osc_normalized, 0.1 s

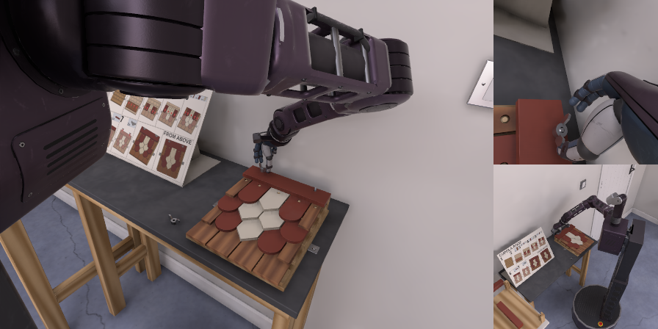R 547 -230 78, 0 0 -100, 88 47 0, 46, tips 8 9 104, 20 68 105, 5 68 105, -9 33 56, -19 33 49. Base. Camera -153 -272 475, 86 11 -50, 16 -98 6

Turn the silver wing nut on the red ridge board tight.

[-0.003, 0.019, 0.000, 0.000, 0.000, 0.000, -0.20, 0.014, 0.000, 0.006, 0.000, 0.000, 0.000, 0.000, 0.000, 0.000, 0.000, 0.000, 0.000, 0.000, 0.000, 0.000, 0.000, 0.000, 0.000]
